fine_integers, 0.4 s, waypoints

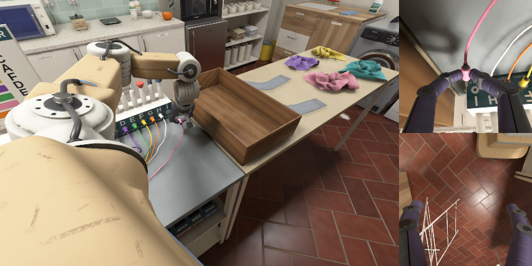R 365 -367 252, 0 0 -100, 0 100 0, 126, tips 0 -74 146, 0 74 147. L 348 617 72, 9 44 -89, -98 20 0, 7, tips 0 13 146, 0 -11 146. Base. Head 55 44. Camera 66 68 590, 41 59 -70, 82 -57 0
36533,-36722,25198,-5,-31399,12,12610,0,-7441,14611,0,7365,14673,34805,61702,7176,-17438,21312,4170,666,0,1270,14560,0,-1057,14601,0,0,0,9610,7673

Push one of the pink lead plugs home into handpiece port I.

36525,-36721,25195,-4,-31394,18,12610,0,-7436,14613,0,7360,14675,34861,67252,5222,-19363,19744,4663,0,0,-709,13556,0,1794,13000,25,0,0,9590,7668
